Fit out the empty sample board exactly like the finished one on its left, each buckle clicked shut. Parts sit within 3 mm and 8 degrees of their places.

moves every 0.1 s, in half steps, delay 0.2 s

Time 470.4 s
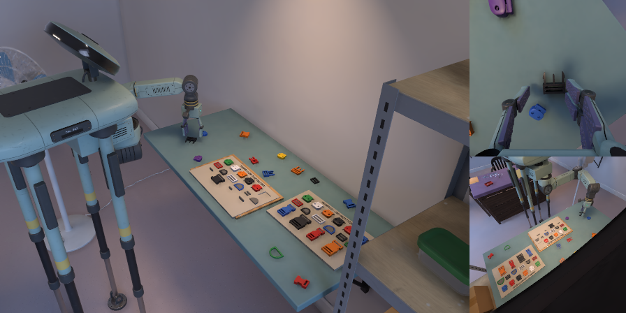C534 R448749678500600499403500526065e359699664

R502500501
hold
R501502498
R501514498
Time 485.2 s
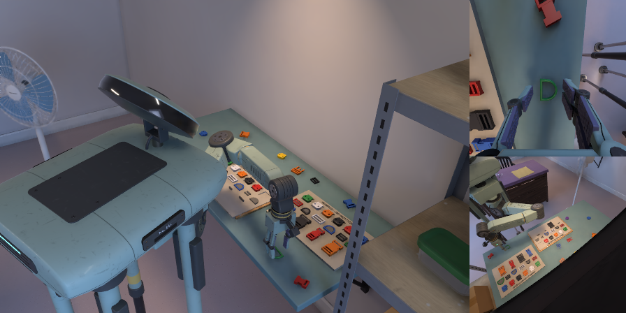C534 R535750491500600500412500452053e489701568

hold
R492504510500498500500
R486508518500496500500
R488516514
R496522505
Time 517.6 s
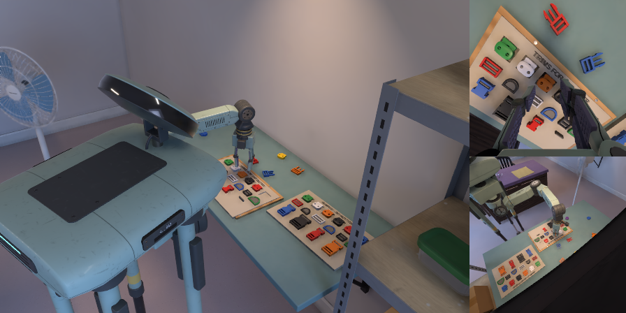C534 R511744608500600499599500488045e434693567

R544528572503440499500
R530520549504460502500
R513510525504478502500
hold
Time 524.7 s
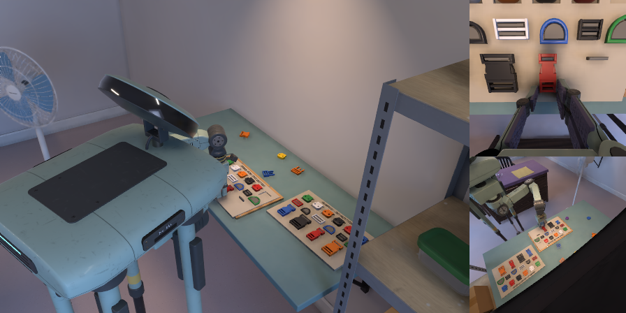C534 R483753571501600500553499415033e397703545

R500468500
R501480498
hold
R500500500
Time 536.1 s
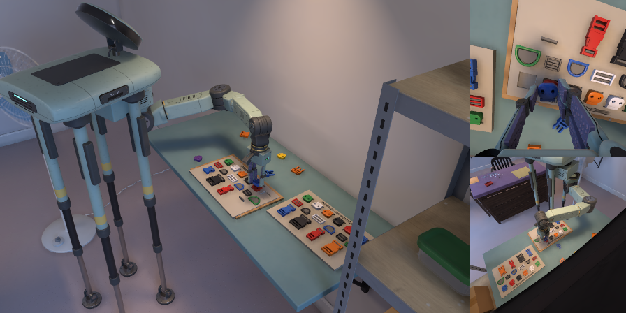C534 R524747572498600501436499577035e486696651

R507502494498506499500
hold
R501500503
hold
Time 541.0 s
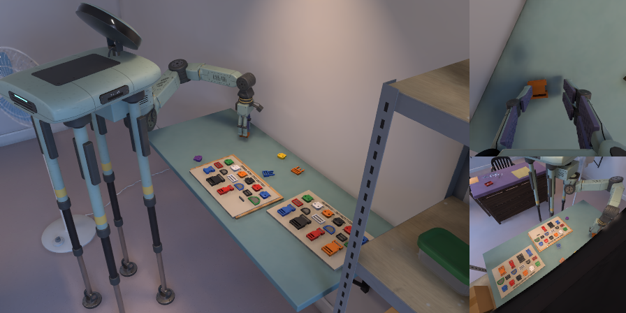C534 R511749686501600499465500406056e429693726

hold
R500498500
hold
R500500500
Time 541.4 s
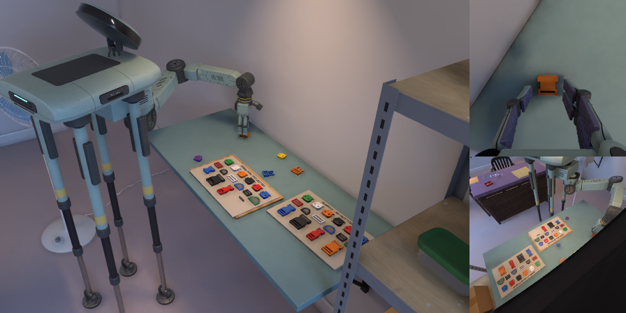C534 R511750689500600500469500405056e429692726

R500508500
R498522499
R498528499e500522504
R500522500
R500514500498500499460
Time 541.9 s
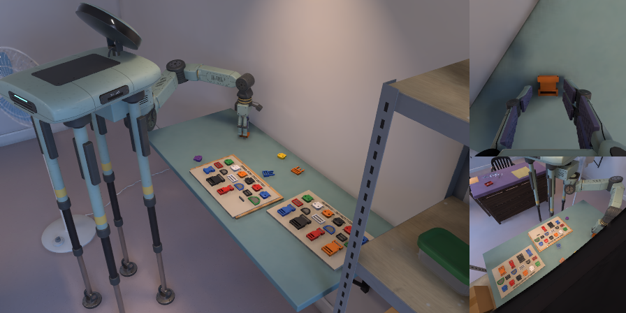C534 R511753689500600500469500405056e429695726

R500508500498500499460
R500504500500500500460
R500500500500500500460
R500500500500500500460
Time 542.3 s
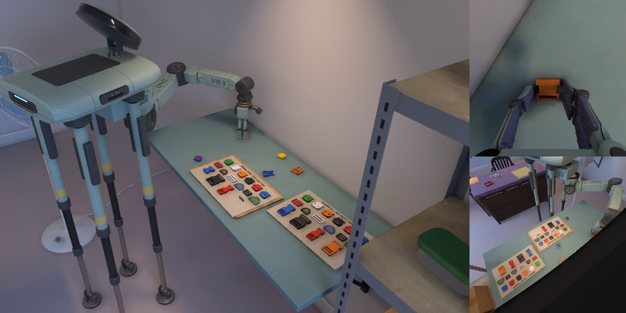C534 R511756689500600500469500405045e429696727

hold
hold
hold
hold
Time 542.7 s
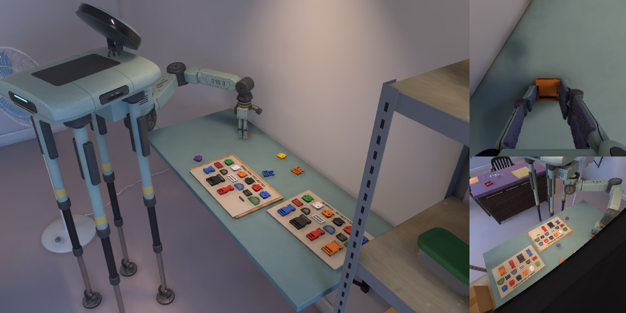C534 R511756689500600500469500405039e429696727

R500484500
R499468497
R498462478500510500500
R497462454500524500500
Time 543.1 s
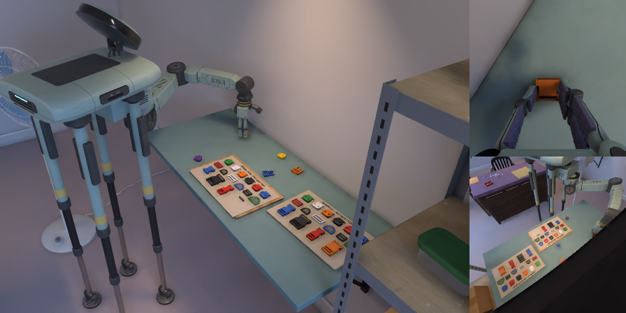C534 R511753688500600500469500405039e428695726

R496464420502542501500
R495464392500554500500
R493478380499558502500
R492492382499560502500
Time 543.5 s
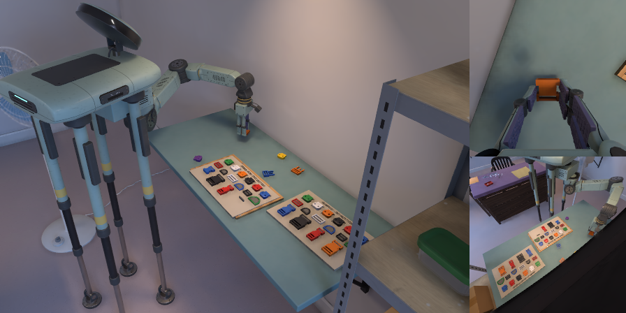C534 R510745672501600500444500417039e435691723

R492500382500560500500
R493502380498560499500
R495500377497562501500
R495500381499560502500
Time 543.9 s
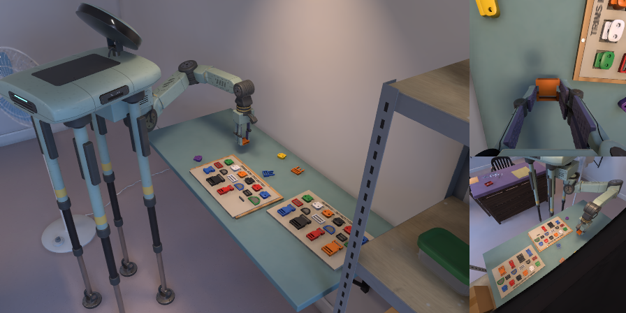C534 R508744646500600500413500451039e449690714

R494500378500562500500
R492500382498560499500
R492500382498560499500
R493500380498560499500
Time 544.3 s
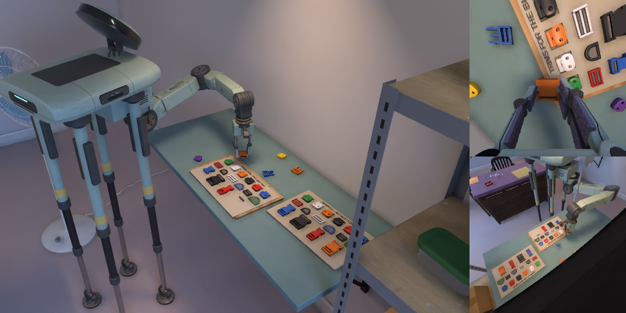C534 R507744620499600501400499494039e465691699

R493500380498560499500
R493500380498560499500
R493500380498560499500
R493504380498560499500
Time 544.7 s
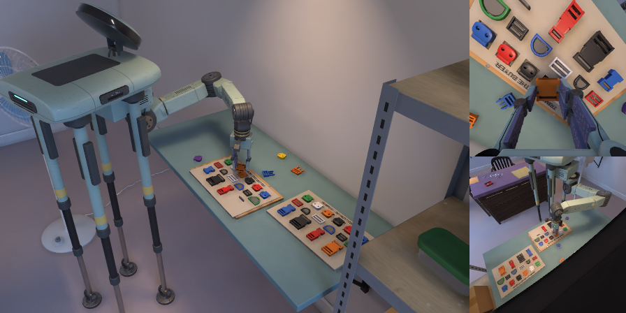C534 R505744594499600500408499539039e477692679

R493516380498560499500
R495528386498558499500
R495528407499548497500
R495522438499532497500
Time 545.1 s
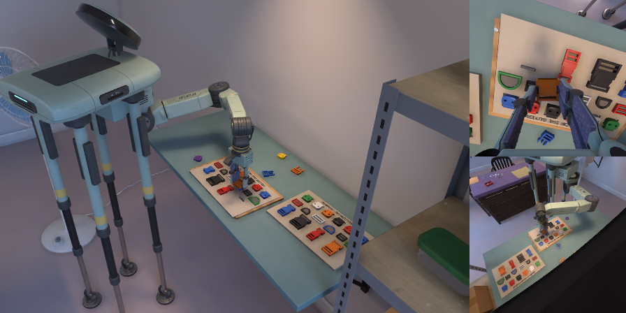C534 R504747569499600500434499575039e485694656

R500510470498516499500
hold
hold
hold
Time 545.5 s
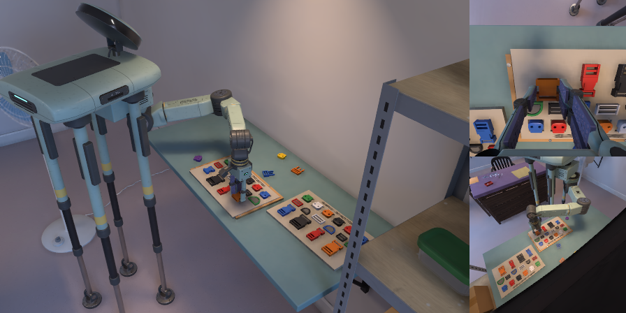C534 R504750560500600500446500584039e486696648

R500504500
R500508500
R499512502
R499514502
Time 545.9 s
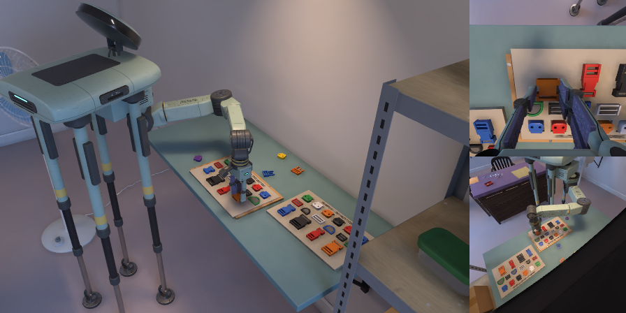C534 R504750560500600500446500584039e486697649

R500514500
R500512500
R500508500
hold
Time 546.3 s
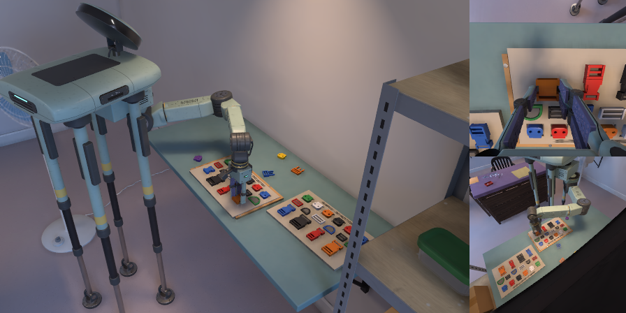C534 R503753560500600500446500584039e486698649

hold
R500502500500500500510
R500502500500500500506
hold
hold
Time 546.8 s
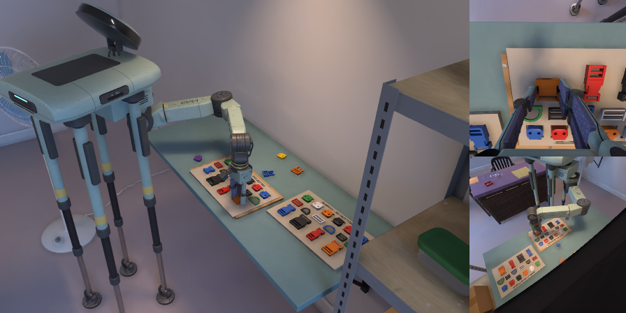C534 R503754560499600500446500584043e486698649

hold
hold
R500484500
R503468503500502500495
R511460520500506500500e498488510
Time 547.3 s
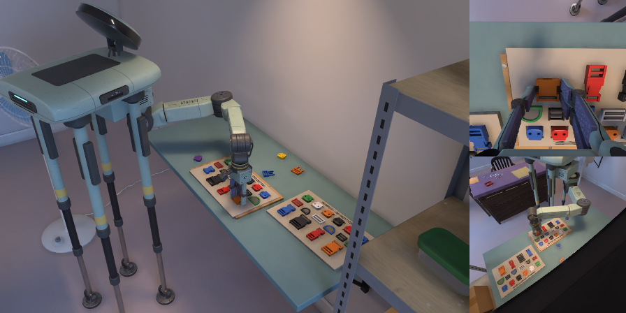C534 R503753560499600500446500584046e486698649

R524464542500510500500e496490531
R541472573500518500500e493492553
R555482596501524498500e489502573
R562492606501526498500e486506576
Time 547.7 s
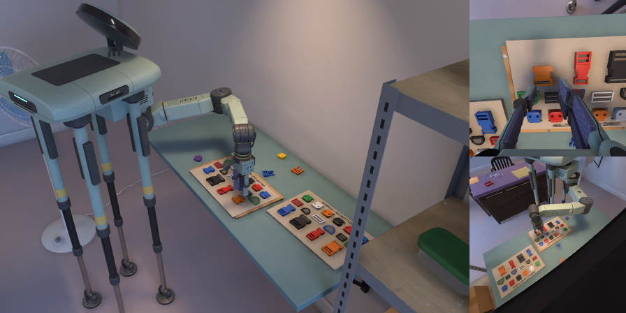C534 R509745569500600500453500588041e485695656

R564500608502526501500
R561516605502526501500
R560530602500526500500
R548532583501520498500
